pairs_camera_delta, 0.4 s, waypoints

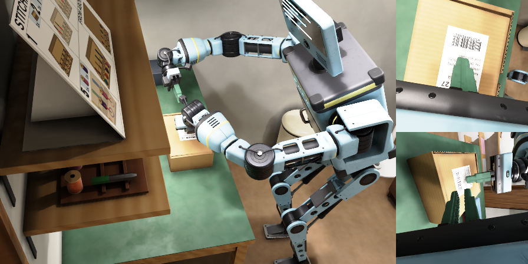R -75 -139 1782, 34 89 -32, 18 -39 -90, 10. L -45 -13 1711, -14 28 95, 98 -11 18, 0. Base. Camera 1255, 5 -73 -68

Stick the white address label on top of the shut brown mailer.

R: position x=+0 y=+0 z=+1 | L: position x=+0 y=-12 z=-6 rotation rx=-0.1 ry=+0.1 rz=-0.1 grip=+1 | base forward=+0 left=+0 turn_left=+0.0
